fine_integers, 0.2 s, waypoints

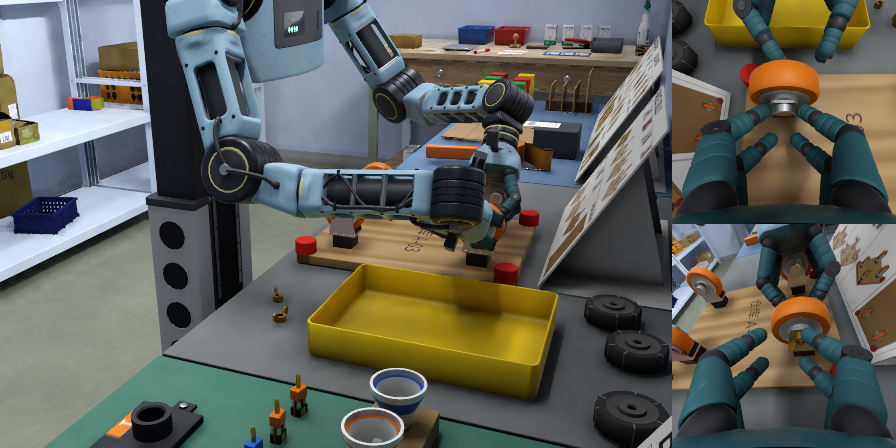R 446 -127 935, -13 86 -49, 98 3 -21, 34, tips 19 -25 131, 19 25 131, -19 25 131, -19 -26 131. L 464 -41 920, -1 -64 -77, -100 0 1, 24, tips 19 20 131, 19 -20 131, -19 -15 130, -19 15 131. Base. Camera 658 -1171 1316, -35 87 -34, 93 37 -1
44584,-12691,93484,-15976,-14603,-7010,3379,1855,-2498,13126,1857,2500,13114,-1857,2516,13089,-1857,-2552,13068,46371,-4149,91992,18136,-18156,6549,2383,1893,1961,13066,1857,-2042,13117,-1857,-1488,13041,-1857,1498,13070,0,0,0

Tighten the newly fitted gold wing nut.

44579,-12686,93488,-15921,-14546,-7018,3359,1855,-2519,13130,1857,2398,13041,-1857,2625,13076,-1857,-2616,13120,46366,-4149,91986,18228,-18081,6560,321,1892,1465,12967,1857,-1155,12919,-1857,-792,12842,-1857,802,12872,52,54,3
